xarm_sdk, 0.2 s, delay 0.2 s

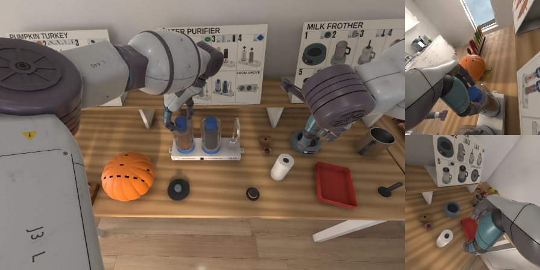R 476 -283 309, 0 0 -100, 18 -98 0, 72, tips 21 12 153, 30 104 155, 6 105 155. L 767 60 221, 0 0 -100, 31 -95 1, 53, tips 22 -21 153, 31 -96 155, 5 -94 154. Camera 272 104 741, 60 -15 -79, -30 -95 -4
right.set_servo_cartesian([476.4, -282.6, 308.7, -180.0, -0.1, 10.3])
right.set_gripper_position(514)
right.move_thumb(21.5, 12.3, 153.3)
right.move_index(29.8, 104.4, 155.0)
right.move_middle(5.8, 104.8, 154.5)
left.set_servo_cartesian([766.7, 59.7, 220.7, 179.7, -0.2, 17.8])
left.set_gripper_position(378)
left.move_thumb(21.6, -21.4, 153.4)
left.move_index(30.5, -95.8, 154.9)
left.move_middle(5.3, -93.5, 154.1)

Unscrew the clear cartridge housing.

right.set_servo_cartesian([476.6, -282.3, 308.7, -180.0, -0.1, 10.3])
right.set_gripper_position(518)
right.move_thumb(21.6, 11.9, 153.3)
right.move_index(29.8, 104.6, 155.0)
right.move_middle(5.8, 105.1, 154.5)
left.set_servo_cartesian([766.4, 59.0, 220.7, 179.5, -0.3, -12.6])
left.set_gripper_position(408)
left.move_thumb(21.6, -19.3, 153.4)
left.move_index(29.8, -97.0, 155.1)
left.move_middle(5.3, -96.9, 154.0)
